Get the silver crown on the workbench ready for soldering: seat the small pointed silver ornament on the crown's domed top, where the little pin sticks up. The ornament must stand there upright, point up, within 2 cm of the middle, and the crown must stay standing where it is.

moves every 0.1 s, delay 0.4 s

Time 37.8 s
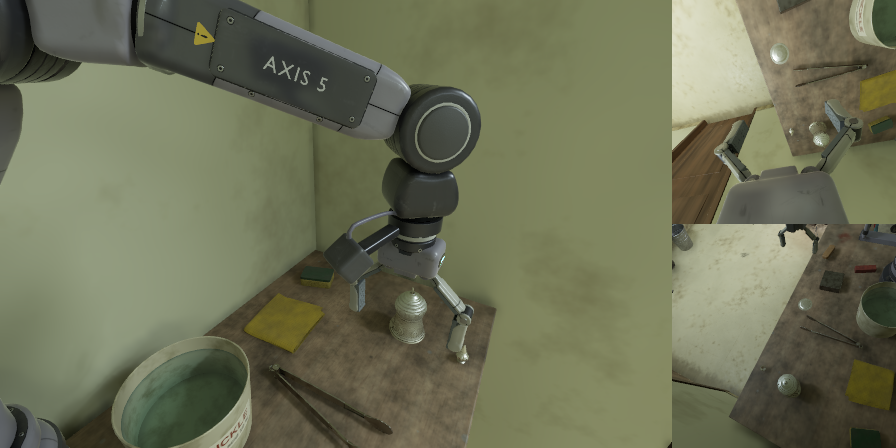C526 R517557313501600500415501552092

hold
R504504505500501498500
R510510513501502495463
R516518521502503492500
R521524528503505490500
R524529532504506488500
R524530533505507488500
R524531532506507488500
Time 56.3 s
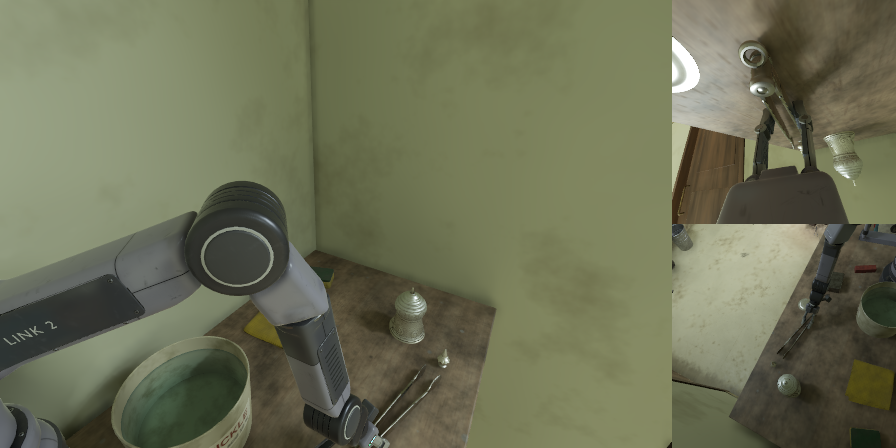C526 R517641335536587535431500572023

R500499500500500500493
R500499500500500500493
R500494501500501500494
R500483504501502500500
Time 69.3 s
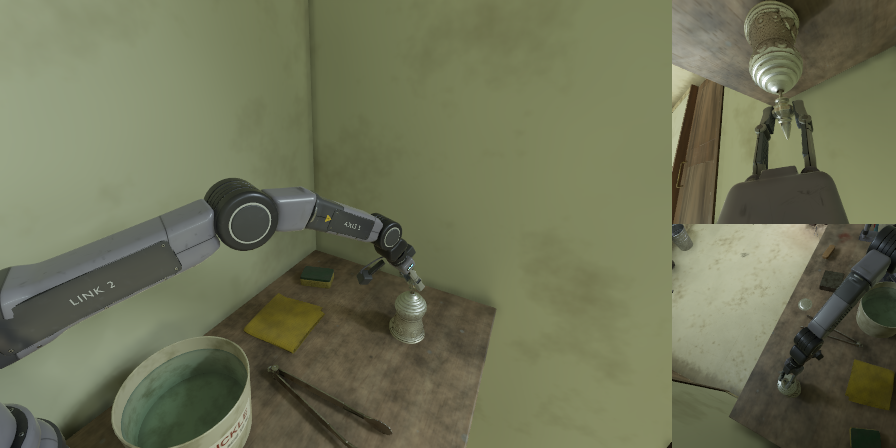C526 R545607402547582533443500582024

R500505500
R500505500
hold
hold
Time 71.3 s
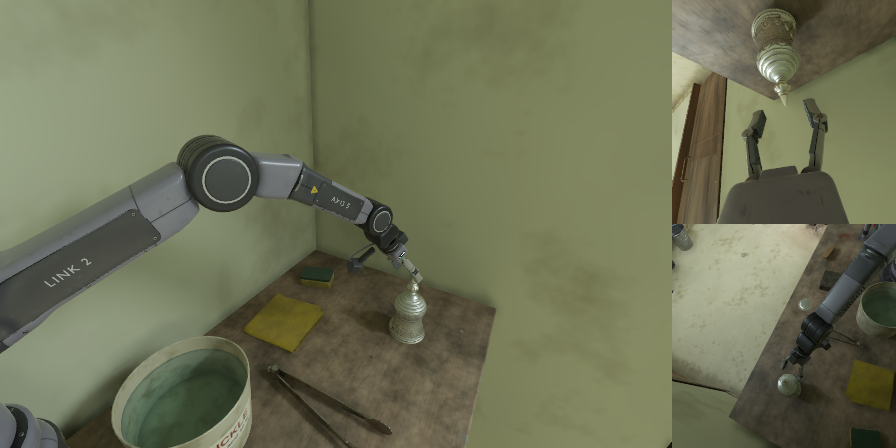C526 R537593397547582533443500582050

hold
hold
hold
hold
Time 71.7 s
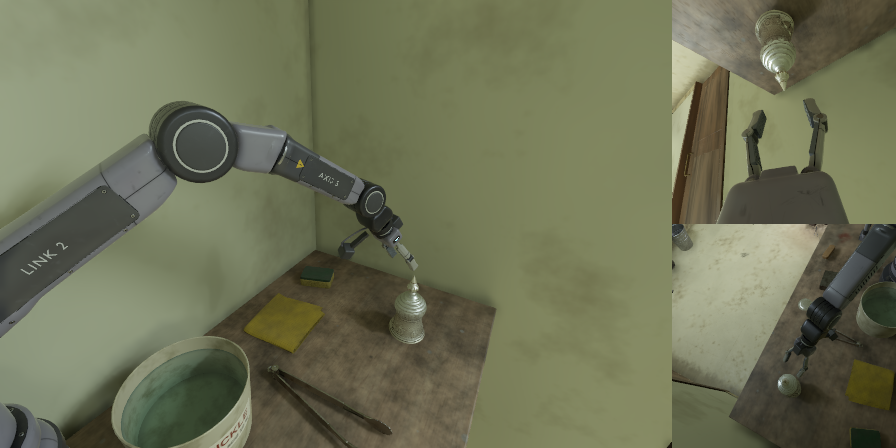C526 R534587395547582533443500582050

hold
hold
hold
hold
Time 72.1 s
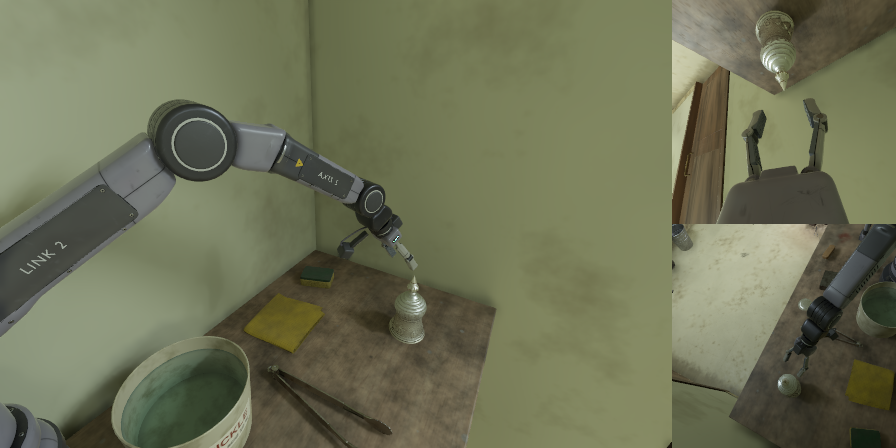C526 R534587395547582533443500582050

hold
hold
hold
hold
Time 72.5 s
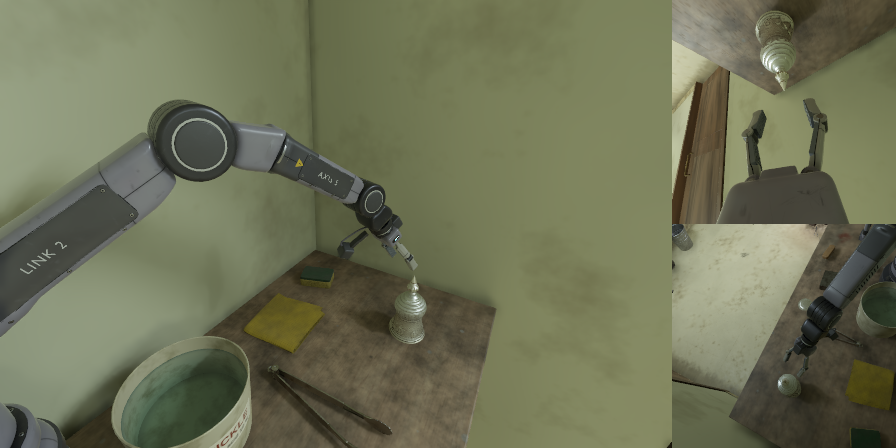C526 R534587395547582533443500582050

done
